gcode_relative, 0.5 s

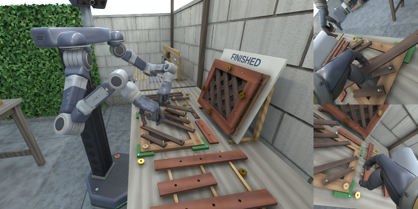R 439 -286 172, 0 1 -100, 99 17 0, 41, tips 15 19 125, 24 74 125, 6 75 125, -10 40 66, -22 39 59. L 425 51 105, -1 -1 -100, 22 98 -1, 25, tips 15 -26 124, 23 -67 126, 6 -67 126, -10 -42 56, -22 -42 51. Base. Camera 599 -843 536, -21 88 -43, 98 21 -4

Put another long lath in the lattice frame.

T1 G91 G1 X0.0 Y-0.7 Z-0.2
T2 G91 G1 X36.7 Y-128.4 Z-0.4 A0.1 B-0.2 C-10.3 S10.9
T2 M100 (middle) 0.3 1.6 -1.2
T2 M100 (ring) -0.9 -0.8 0.3
